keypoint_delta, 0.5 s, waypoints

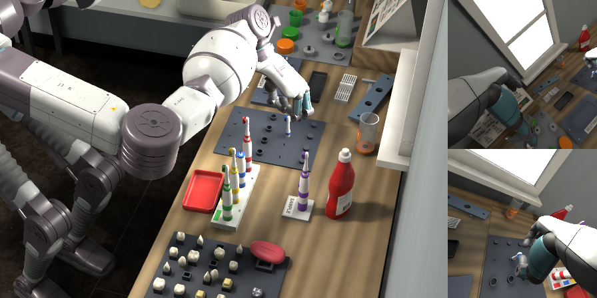R 136 1197 1400, 0 100 1, 72 1 -70, 11, tips 24 36 133, 26 81 136, 8 55 93. L 239 951 1745, 0 100 0, -83 0 55, 119, tips 21 13 152, 30 -130 154, 6 -130 154. Camera 1269, -1 68 73, 100 2 0

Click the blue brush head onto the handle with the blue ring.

R499525500498500504504500498t500499500i500500500m500500500 L500500500
